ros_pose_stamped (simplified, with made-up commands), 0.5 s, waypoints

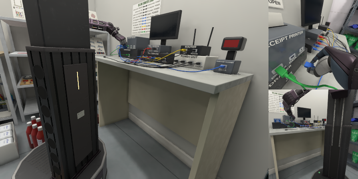R -81 -644 967, -20 -49 -85, -93 38 0, 6, tips 13 26 104, 13 50 106, 6 38 53, -8 36 47, -18 35 43. Base. Camera -623 416 939, 36 -88 -31, -92 -39 6
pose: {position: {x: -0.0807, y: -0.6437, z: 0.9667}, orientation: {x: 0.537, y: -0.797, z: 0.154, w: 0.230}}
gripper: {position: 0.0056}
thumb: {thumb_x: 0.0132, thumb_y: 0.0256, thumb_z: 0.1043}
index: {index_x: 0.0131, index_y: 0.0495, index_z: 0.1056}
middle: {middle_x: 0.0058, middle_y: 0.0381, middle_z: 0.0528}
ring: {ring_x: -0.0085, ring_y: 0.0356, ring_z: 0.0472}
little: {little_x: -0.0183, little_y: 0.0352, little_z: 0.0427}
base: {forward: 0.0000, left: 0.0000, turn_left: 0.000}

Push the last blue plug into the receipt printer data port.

pose: {position: {x: -0.0871, y: -0.6731, z: 0.9738}, orientation: {x: 0.475, y: -0.835, z: 0.134, w: 0.242}}
gripper: {position: 0.0000}
thumb: {thumb_x: 0.0142, thumb_y: 0.0326, thumb_z: 0.1023}
index: {index_x: 0.0144, index_y: 0.0411, index_z: 0.1030}
middle: {middle_x: 0.0057, middle_y: 0.0381, middle_z: 0.0527}
ring: {ring_x: -0.0091, ring_y: 0.0360, ring_z: 0.0468}
little: {little_x: -0.0180, little_y: 0.0349, little_z: 0.0429}
base: {forward: -0.0001, left: 0.0000, turn_left: 0.000}
